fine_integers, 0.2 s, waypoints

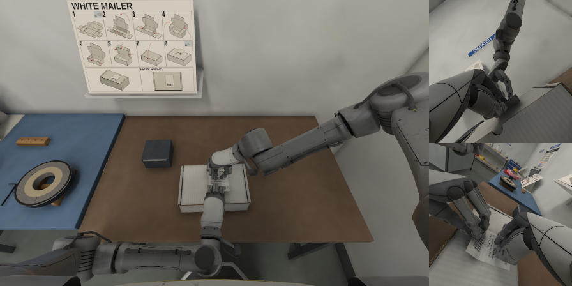R 487 -19 96, -5 3 -100, 13 99 2, 7, tips 17 40 133, 25 63 135, 7 63 135, -12 65 131. L 424 -16 105, 82 -5 -58, -57 5 -82, 0, tips 17 -43 134, 25 -55 134, 5 -53 134, -11 -49 130. Base. Head 0 52. Camera 130 -1 759, 62 0 -78, 0 -100 0
48747,-1927,9573,-2051,-30828,-382,674,1692,4030,13343,2462,6343,13526,676,6305,13483,-1167,6451,13114,42375,-1574,10459,-15872,17138,-8795,0,1736,-4330,13393,2454,-5484,13443,528,-5350,13361,-1120,-4922,12987,0,0,0,-2,8990

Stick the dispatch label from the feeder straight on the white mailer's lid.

47844,-2065,8897,-2062,-30738,-365,1311,1592,3530,13543,2485,6384,13516,735,6650,13637,-1168,6448,13117,42417,-1634,10489,-15874,17135,-8804,0,1136,-6926,12294,2174,-4195,12842,517,-4359,12871,-1112,-4787,12952,45,-9,1,-13,8990
